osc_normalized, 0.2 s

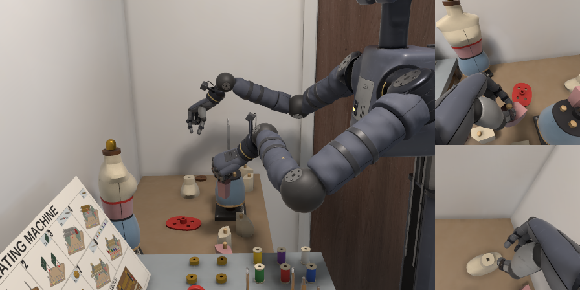R 620 -431 261, 15 21 -97, 82 -58 0, 10, tips 15 29 124, 15 65 126, 6 43 74, -10 40 66, -22 39 60. L 510 -82 203, 8 -54 -84, -99 -16 0, 0, tips 15 -37 124, 16 -59 125, 6 -45 63, -10 -43 56, -22 -42 51. Base. Camera 488 1152 680, 3 -96 -29, -100 -2 -3

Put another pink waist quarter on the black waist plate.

[0.000, 0.000, 0.000, 0.000, 0.000, 0.000, 0.79, 0.000, 0.000, 0.000, 0.000, 0.000, 0.000, 0.000, 0.000, 0.000, 0.000, 0.000, 0.000, 0.000, 0.000, 0.000, -0.076, -0.104, 0.059, 0.000, -0.002, -0.219, 1.00, 0.000, 0.000, 0.000, 0.000, 0.000, 0.000, 0.000, 0.000, 0.000, 0.000, 0.000, 0.000, 0.000, 0.000, 0.000, 0.000, 0.000, 0.000]
